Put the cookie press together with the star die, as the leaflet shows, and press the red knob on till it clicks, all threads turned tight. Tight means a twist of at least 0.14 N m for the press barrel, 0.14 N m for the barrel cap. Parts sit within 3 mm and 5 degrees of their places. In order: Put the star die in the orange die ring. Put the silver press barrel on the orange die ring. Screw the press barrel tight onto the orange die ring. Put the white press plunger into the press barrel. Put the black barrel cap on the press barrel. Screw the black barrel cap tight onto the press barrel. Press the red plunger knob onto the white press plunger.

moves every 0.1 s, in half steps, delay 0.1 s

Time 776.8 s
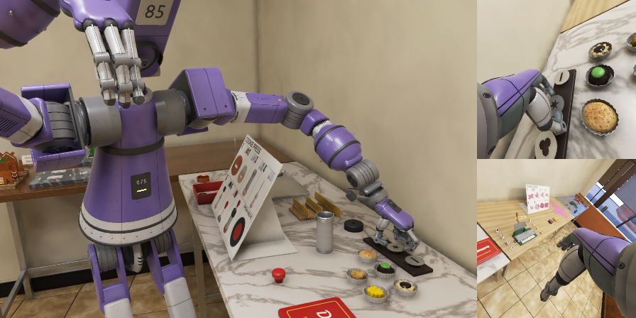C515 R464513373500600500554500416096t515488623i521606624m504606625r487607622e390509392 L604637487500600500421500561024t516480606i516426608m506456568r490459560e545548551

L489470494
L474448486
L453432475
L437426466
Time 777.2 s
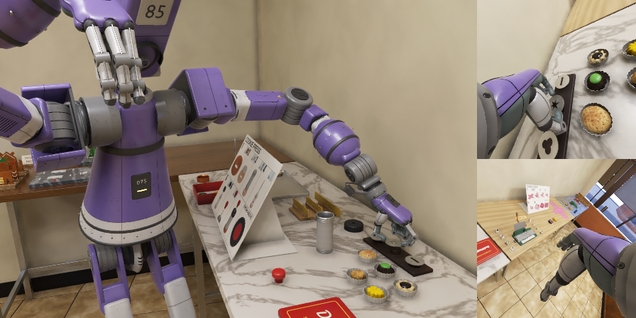C515 R464513373500600500554500416096t515488623i521606624m504606625r487607622e390509392 L598627484500600500421500561024t516480606i517426608m506456567r490458559e544541554

L427424461
L423424459
L421424461
L424426461e492486510
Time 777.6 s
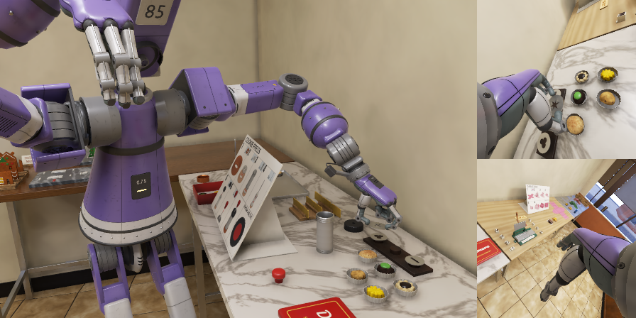C515 R464513373500600500554500416096t515488623i521606624m504606625r487607622e390509392 L584612477501600500421500561024t516480606i517426608m506456567r490458559e542532557

L428432462
L441442467
L456460478
L474476486
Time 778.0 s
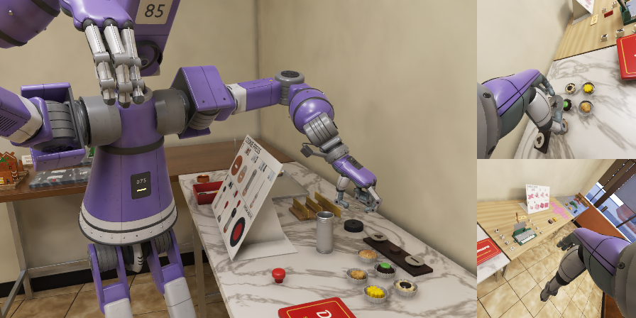C515 R464513373500600500554500416096t515488623i521606624m504606625r487607622e390509392 L569598470501600500421500561024t516480606i517426608m506456567r490458559e541532558

L488488492
hold
hold
hold
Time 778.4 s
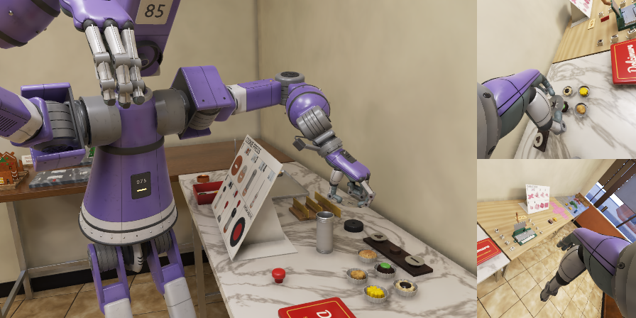C515 R464513373500600500554500416096t515488623i521606624m504606625r487607622e390509392 L567596468500600500421500561024t516480606i517426608m506456567r490458559e541532558

hold
B500500501
B500500506
B500501512
L500500500 B499501519
L500500500 B499501525
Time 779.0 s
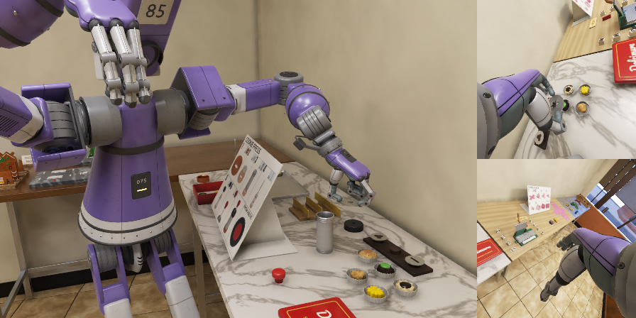C515 R468513374500600500557500418096t515488623i521606624m504606625r487607622e394509391 L568596473500600500419500558024t516480606i517426608m506456567r490458559e540532561

B499502531
B499502536
B499502542
B499502548
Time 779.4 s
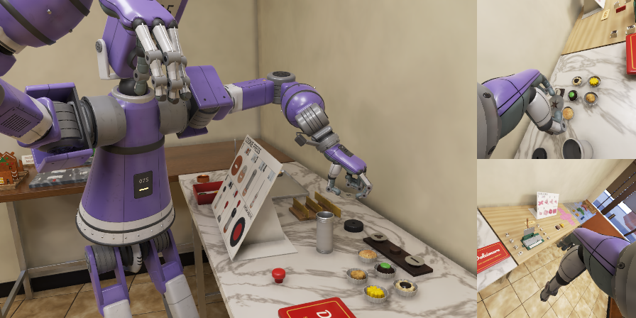C515 R480513379500600500564500423096t515488623i521606624m504606625r487607622e406509389 L570596487500600500414500551024t516480606i517426608m506456567r490458559e533532574

B499502554
B499503558
B498503563
B498503566
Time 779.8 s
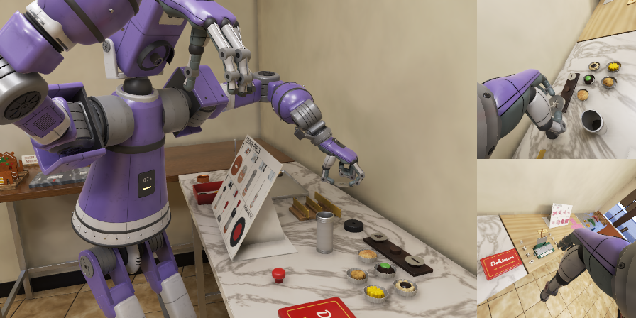C515 R503513392500600500578500437096t515488623i521606624m504606625r487607622e426509387 L570596515500600500406500533024t516480606i517426608m506456567r490458559e519532592

B498504571
B498504573
B498503576
B498503577
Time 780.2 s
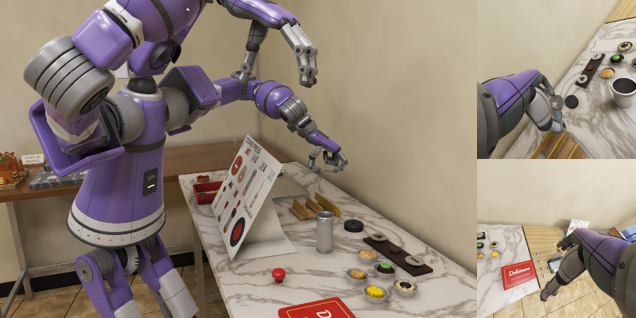C515 R523513410500600500588500453096t515488623i521606624m504606625r487607622e452509391 L565596544500600500401500514024t516480606i517426608m506456567r490458559e496532611

B498504580
B498504583
B498504583
B498504584
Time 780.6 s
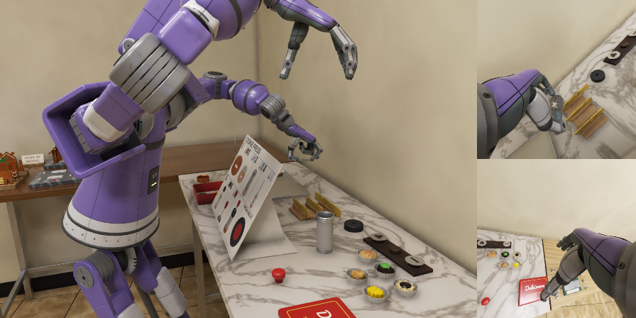C515 R543513438500600500597500477096t515488623i521606624m504606625r487607622e479509402 L551596578500600500401500489024t516480606i517426608m506456567r490458559e467532626

B498504584
B498504584
B498504582
B498504581
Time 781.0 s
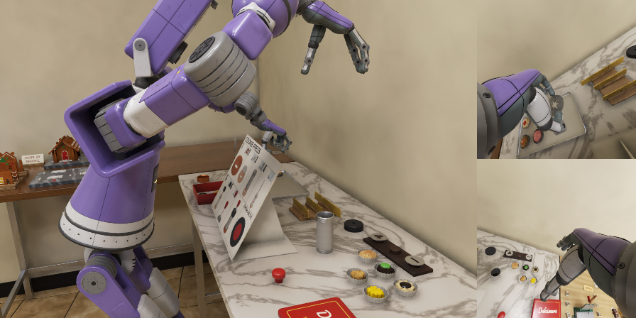C515 R556513470500600500600500502096t515488623i521606624m504606625r487607622e503509420 L528596608500600500407500464024t516480606i517426608m506456567r490458559e434532633

B498504580
B498504578
B498504576
B498503572
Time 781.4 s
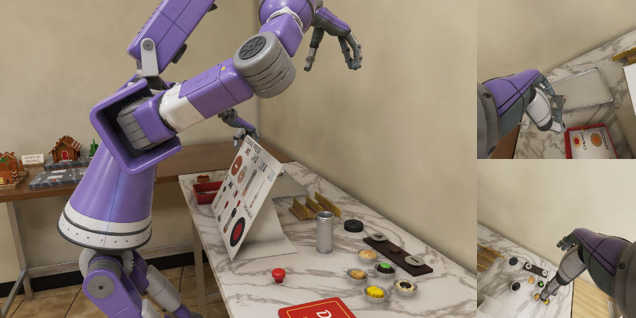C515 R560513503500600500597500526096t515488623i521606624m504606625r487607622e521509442 L499596630500600500418500443024t516480606i517426608m506456567r490458559e403532632

B498503567
B498503564
B499503559
B499503554
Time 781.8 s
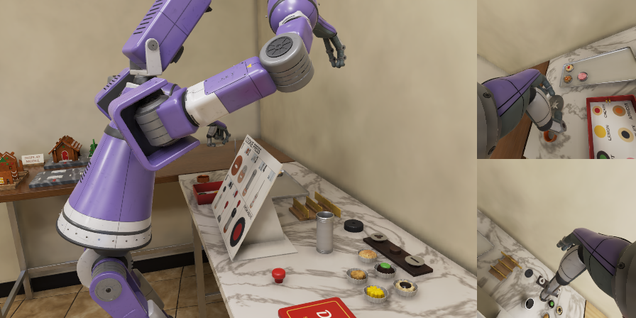C515 R557513531500600500589500545096t515488623i521606624m504606625r487607622e531509462 L472596643500600500431500427024t516480606i517426608m506456567r490458559e378532626

B499502549
B499502544
B499502539
B499502533
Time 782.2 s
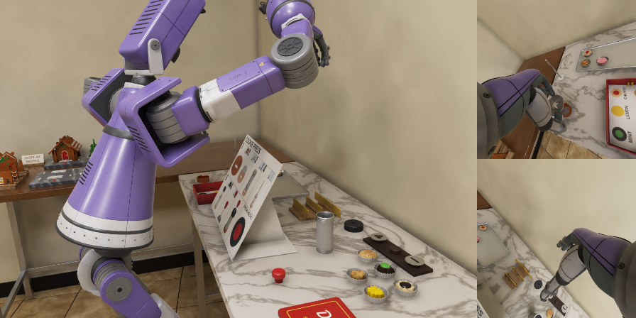C515 R551513551500600500582500558096t515488623i521606624m504606625r487607622e536509478 L451596649500600500443500418024t516480606i517426608m506456567r490458559e361532618

B499501527
B500501520
B500501514
B500500508
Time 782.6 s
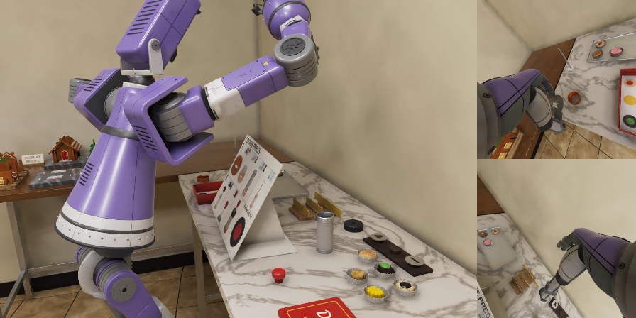C515 R547513560500600500577500564096t515488623i521606624m504606625r487607622e537509485 L440596650500600500449500414024t516480606i517426608m506456567r490458559e354532614

hold
hold
hold
hold
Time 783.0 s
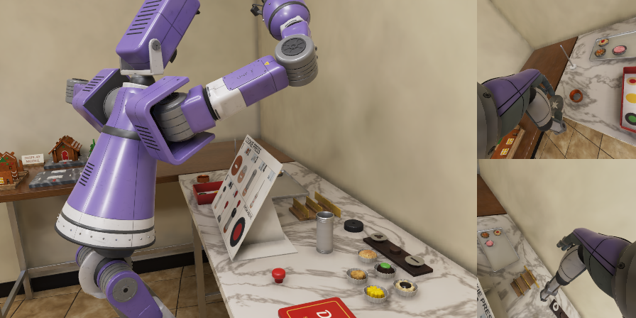C515 R547513561500600500576500565096t515488623i521606624m504606625r487607622e537509485 L439596650500600500450500413024t516480606i517426608m506456567r490458559e353532614

hold
L509506510
L520516519
L530546530
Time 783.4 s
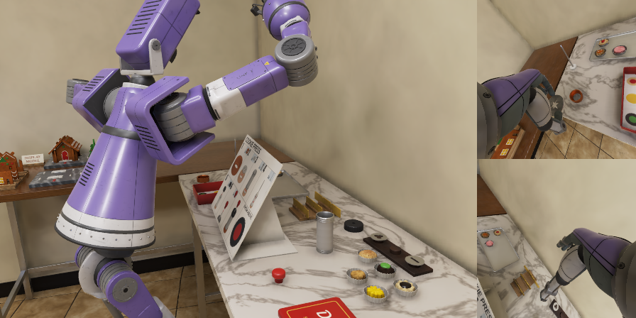C515 R547513561500600500576500565096t515488623i521606624m504606625r487607622e537509486 L441598652500600500450500414024t516480606i517426608m506456567r490458559e355535616

L538576539
L540592542
L542596540
L541596539
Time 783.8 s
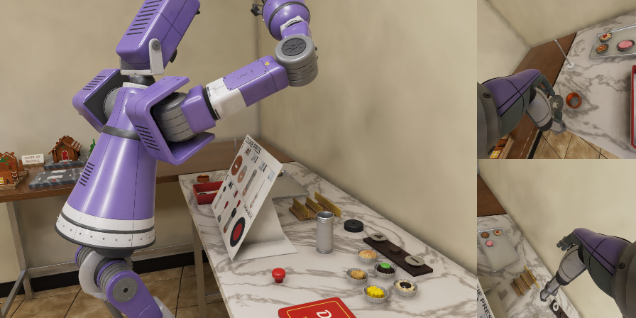C515 R547513561500600500576500565096t515488623i521606624m504606625r487607622e537509486 L448614660500600499450499414024t517480606i517426608m506456567r490458559e365552621

L536590537
L530570530
L520546519
L509522510
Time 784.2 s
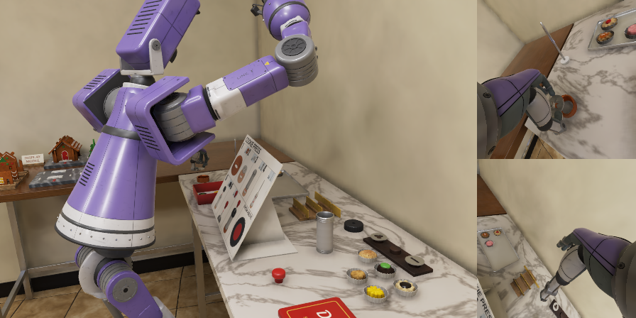C515 R547513561500600500576500565096t515488623i521606624m504606625r487607622e537509486 L455631667500600499450499413024t517480606i517426608m506456567r490458559e374564622

L503508506
L501502501
hold
hold
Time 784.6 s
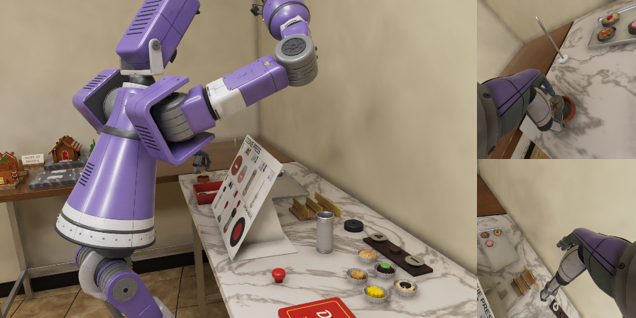C515 R547513561500600500576500565096t515488623i521606624m504606625r487607622e537509486 L456633668500600500450500413024t517480606i517426608m506456567r490458559e375565622

hold
L500508500495500488500
L501518499491500481500
L501522499491500484500
L501518499495500491500t500498500i500503499
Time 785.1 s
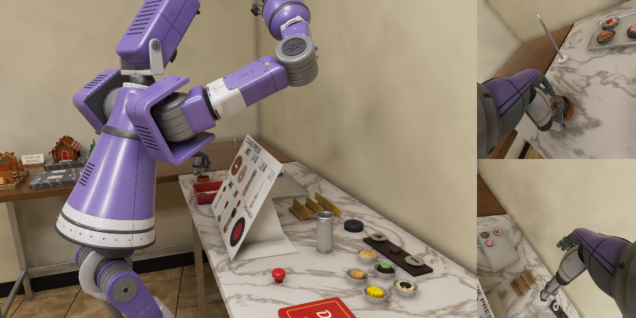C515 R547513561500600500576500565096t515488623i521606624m504606625r487607622e537509486 L457635668508600496450500413024t517480606i517426608m506456567r490458559e374565621

L501510499497500497500t500499500i500501500
L501502499499500499500t500501500i500499500
Lt499501500i500498500
Lt499502500i500497500
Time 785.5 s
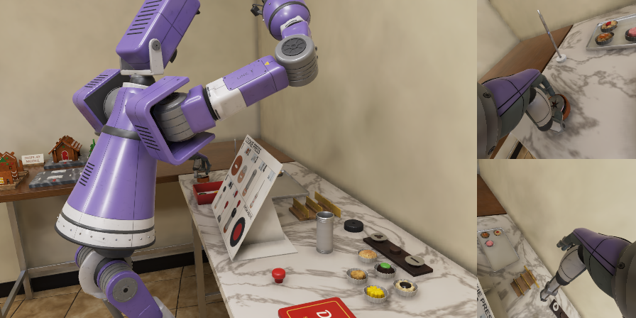C515 R547513561500600500576500565096t515488623i521606624m504606625r487607622e537509486 L457637667511599493450500413025t516481606i517426608m506456567r490458559e374565621

Lt499505502i499495501m500500503r500501502
Lt500504502m500500505r500501504
Lm500500506r500501505
hold
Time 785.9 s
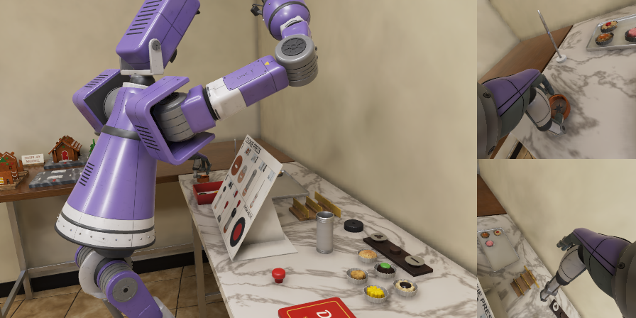C515 R547513561500600500576500565096t515488623i521606624m504606625r487607622e537509486 L457637667511599493450500413032t516485608i516421609m506456571r490459562e374565621

Lr500500503
Lm500500501
Lm500500501
hold
L500498500
L501490499503500506500
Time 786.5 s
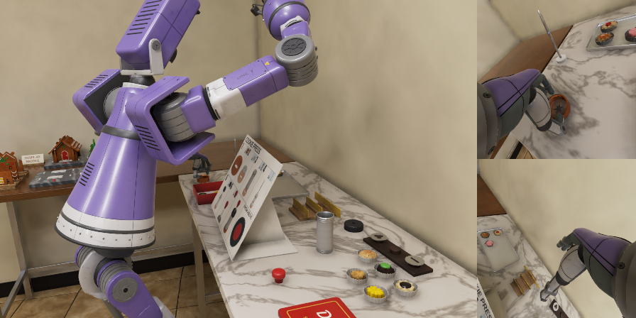C515 R547513561500600500576500565096t515488623i521606624m504606625r487607622e537509486 L457637667511599493450500413032t516485609i516421609m506456574r490459566e373565621

L503480500508500512500
L504474499509500513500
L501474499508500515500
L500482500
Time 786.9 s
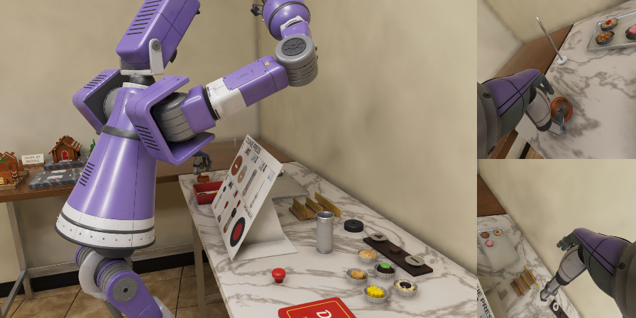C515 R547513561500600500576500565096t515488623i521606624m504606625r487607622e537509486 L457631667501600500450500413032t516485609i516421609m506456574r490459566e375565622

L500494500
hold
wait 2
Ri501500500r500492501
Ri502500500m501500500r500462496
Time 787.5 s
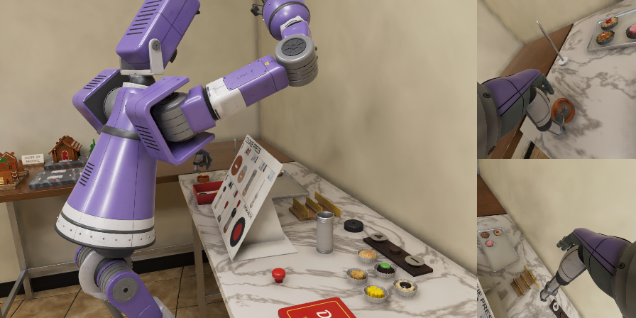C515 R547513561500600500576500565096t515488623i521606624m504606625r487605622e537509486 L457631667500600500450500414032t516485609i516421609m506456574r490459566e375565622

Rm502500500r502437471
Ri502500500m502500500r502448450
Rr503474455
Rr501496474
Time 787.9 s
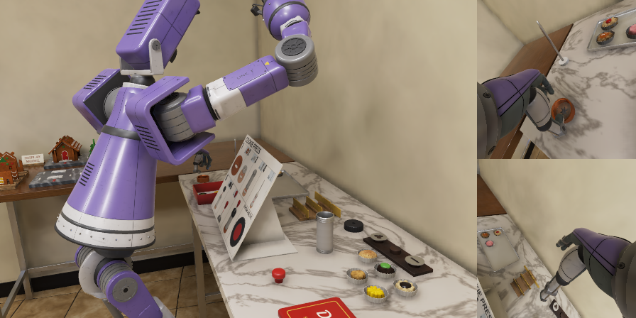C515 R547513561500600500576500565096t515488623i524605624m506606625r490539573e537509486 L457631667500600500450500414032t516485609i516421609m506456574r490459566e375565622

hold
Rr500501495
R502510493500506500500t500505501i500491501m500494500
R504530480500520500500t500511501i500486501m500489500r500500499e504502472
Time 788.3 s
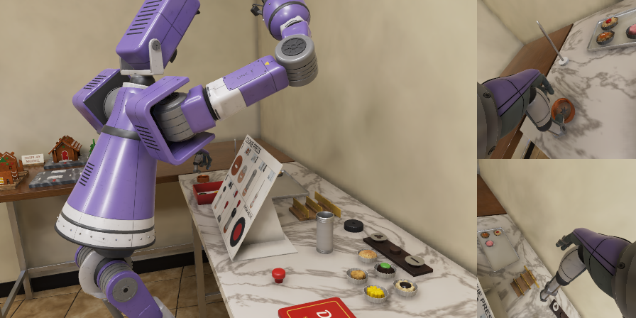C515 R547514561500600500577500563096t515489623i524603625m506605625r490540566e538509485 L457631667500600500450500414032t516485609i516421609m506456574r490459566e375565622

R508554464500534500500t500511501i500487500m500488500e502498452
R511572450500548500500t500513500i500489500m500488500e497494438 Le500498500
R511588441500556500500t500512500i500495500m500488500e493492436
R513596437500562500500t500505500i500495500m500495500e492492443
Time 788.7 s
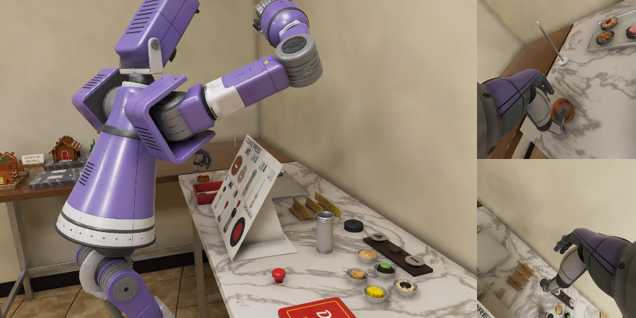C515 R549529551500600500594500534068t515505624i524587625m506589625r490540566e537509473 L457631667500600500450500414032t516485609i516421609m506456574r490459566e375565622

R513590437500562500500i500499500e492494459
R512592435500562500500t500513500i499493500m500495500r500500499e496502469
R513600434499564501500t500502500i500499500m500498500r500501500e498506477
R515598436500564500500t500510500i500495500m500494500r500500499e500506482
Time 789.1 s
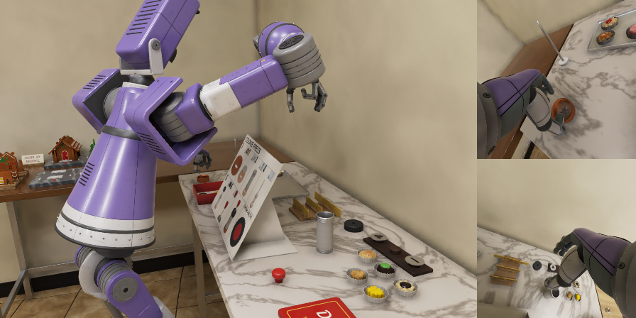C515 R552553534500600500598500481055t515513625i523582625m506584625r490541566e536509465 L457631667500600500450500414032t516485609i516421609m506456574r490459566e375564622

R513594437500562500500t500496500i500502500m500501500r500500501e499504490
R512594435500562500500i500502500m500501500
R513596437500562500500
R513598434500564500500
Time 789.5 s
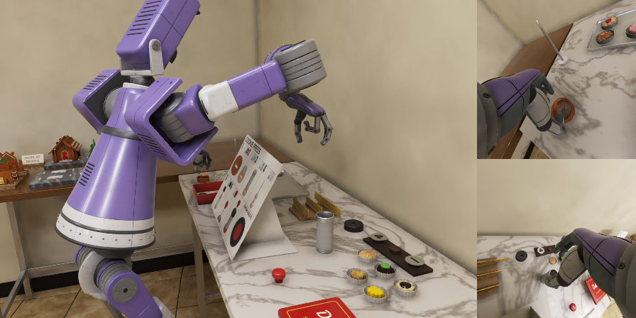C515 R554575520500600500578500438059t515510625i524584625m506584625r490540566e537514462 L457631667500600500450500414032t516485609i516421609m506456574r490459566e375564622

R515598436500564500500
R513596437500564500500e509542492
R512594438500562500500e506538489
R511586441500556500500
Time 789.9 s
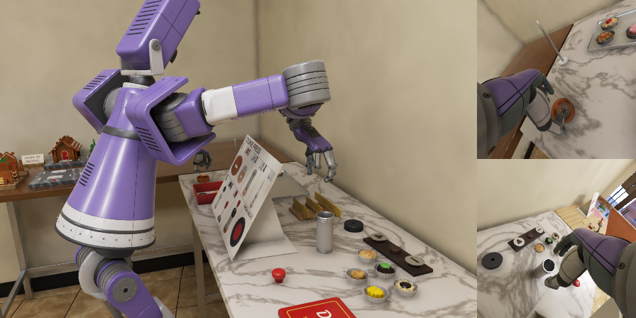C515 R557593508500600500546500411059t515510625i524584625m506584625r490540566e539523460 L457631667501600500450500414032t516485609i516421609m506456574r490459566e375564622

R510574451500548500500
R506556462499536499500
R504532478500520500500
R502514490500510500500
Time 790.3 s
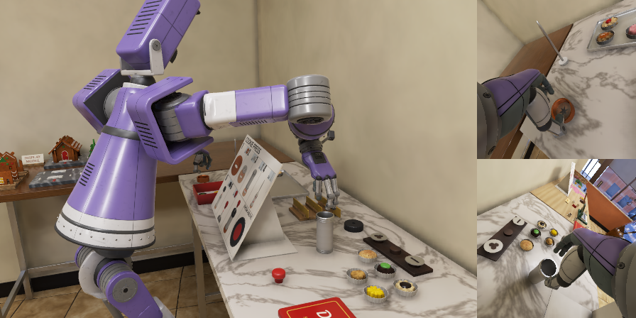C515 R558606499500600500518500402059t515510625i524584625m506584625r490540566e540530458 L457631667500600500450500414032t516485609i516421609m506456574r490459566e375564622

R501504499
hold
R500500500
hold
hold
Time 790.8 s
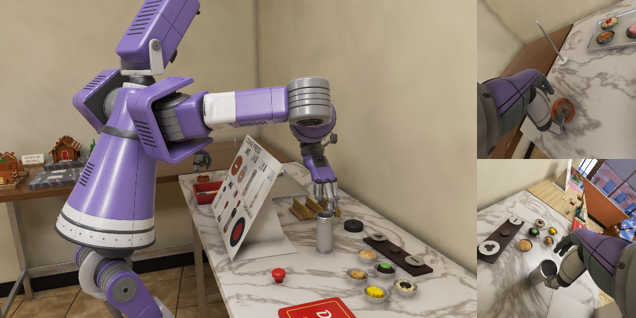C515 R559606499500600500518500402059t515510625i524584625m506584625r490540566e540530458 L457631667500600500450500414032t516485609i516421609m506456574r490459566e375564622

R500516500
R500532500t500503500i500497500m500497500
R500538500t500505500i500495500m500495500
R500532500i500495500m500495500
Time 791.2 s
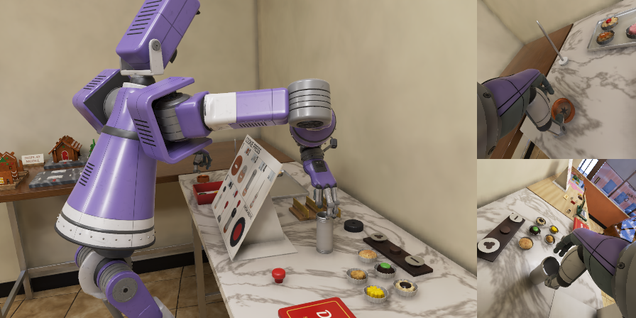C515 R558613499500600500518500402052t515513625i524580625m506581625r490540566e540532459 L457631667500600500450500414032t516485609i516421609m506456574r490459566e375564622

R499520499t500504500i500495500m500495500
Rt500504500i500495500m500495500
Rt500504500
Rt500507499i500497500m500497499r500500499
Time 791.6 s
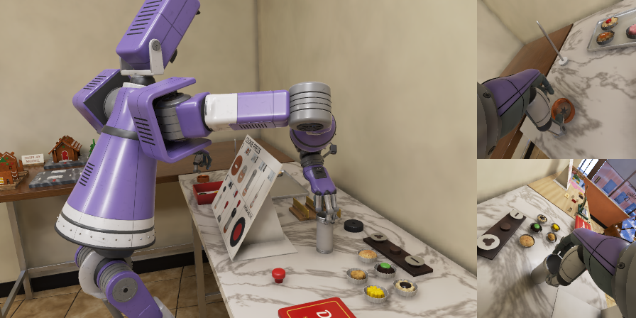C515 R558614499500600500518500402046t515515625i524576626m506576626r490540566e541533460 L457631667500600500450500414032t516485609i516421609m506456574r490459566e375564622

R501496501t501524495i499490498m500490497r500500497 L500496500
R501482501500498500500t503538488i498482496m500483494 L500476500
R500462500500492500500i498481495m500482494r500500497 L500452500
R499442499500482500500t503533490r500500497 L500424500
R500428500500474500500t503527493i498485497m500485496r500500497 L499404499e488458508
